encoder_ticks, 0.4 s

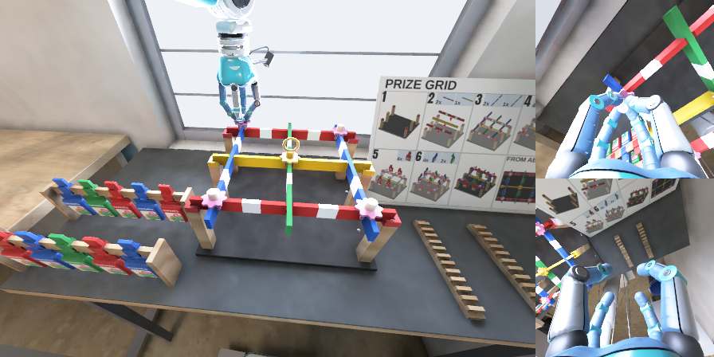R joints 90 79 -80 106 -75 87 23, 440 -340 1128, -1 1 -100, -93 -37 0, 48, tips 0 -31 123, 31 0 123, 0 31 123, -31 0 123. L joints 80 22 -82 47 -89 76 -47, 589 135 936, 1 -2 -100, 6 -100 2, 9, tips 0 10 122, 13 0 123, 0 -13 123, -10 0 123. Torso joints 533. Base. Head 8 42. Camera 159 11 1134, 73 10 -67, 14 -99 0
3070,2944,1134,3249,1196,3035,2312,48,0,-31,123,31,0,123,0,31,123,-31,0,123,2957,2304,1113,2580,1039,2909,1508,9,0,10,122,13,0,123,0,-13,123,-10,0,123,533,0,0,2048,2139,2527

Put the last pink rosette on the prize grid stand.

3070,2944,1135,3249,1196,3035,2312,49,0,-31,123,31,0,123,0,31,123,-31,0,123,2948,2295,1110,2566,1036,2900,1502,0,1,-4,114,-12,-1,107,2,10,108,12,-1,109,533,0,0,2048,2139,2527
